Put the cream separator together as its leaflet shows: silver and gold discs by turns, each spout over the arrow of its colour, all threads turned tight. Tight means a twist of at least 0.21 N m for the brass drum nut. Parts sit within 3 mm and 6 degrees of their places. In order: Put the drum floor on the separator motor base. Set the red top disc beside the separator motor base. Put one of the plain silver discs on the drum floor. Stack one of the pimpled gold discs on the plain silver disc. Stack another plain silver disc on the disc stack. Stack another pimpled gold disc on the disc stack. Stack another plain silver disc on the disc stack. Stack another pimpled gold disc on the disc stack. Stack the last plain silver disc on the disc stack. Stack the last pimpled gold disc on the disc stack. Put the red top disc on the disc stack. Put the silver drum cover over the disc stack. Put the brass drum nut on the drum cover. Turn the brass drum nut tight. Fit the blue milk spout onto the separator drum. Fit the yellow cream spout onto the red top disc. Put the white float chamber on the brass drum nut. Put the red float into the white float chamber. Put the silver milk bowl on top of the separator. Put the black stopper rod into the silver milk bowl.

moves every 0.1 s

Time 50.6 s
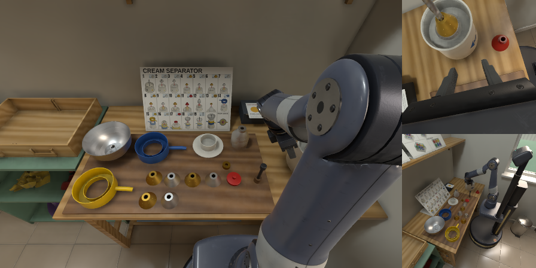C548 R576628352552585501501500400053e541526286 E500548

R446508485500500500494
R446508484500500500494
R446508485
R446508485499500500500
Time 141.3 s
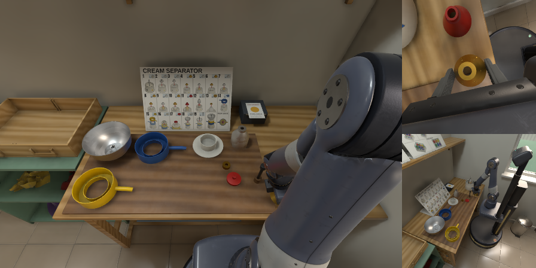C548 R572656322531595501501500400064e545526288 E500548

R511454510500500499500
R517452516500500497500
R524455522499500496500
R529459526499500496500
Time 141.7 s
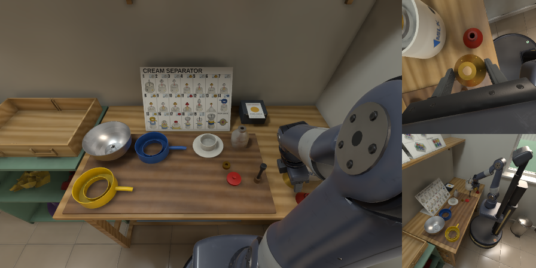C548 R580636330535594500501500400064e542523273 E500548

R532463529500500496500
R533465530500500495500
R533466531500500495500
R533466531500500495500
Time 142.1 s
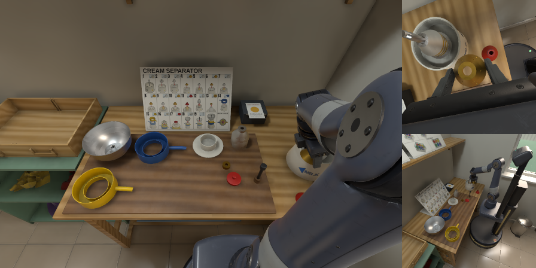C548 R593620343540591500501500400064e544524276 E500548

R534466530501500495500
R533467530501500495500
R533470530500500495500
R531477528500500495500
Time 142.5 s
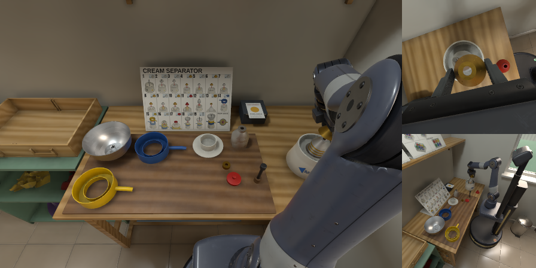C548 R607607356546589500501500400064e548525284 E500548

R524492522500500496500
R518505516501500497500
R510519508
R503528502500500499500
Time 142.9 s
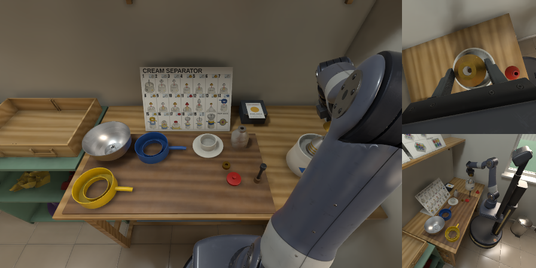C548 R614611362549587500501500400064e552528291 E500548

R500526500
R499518500
R499508499
R500502499
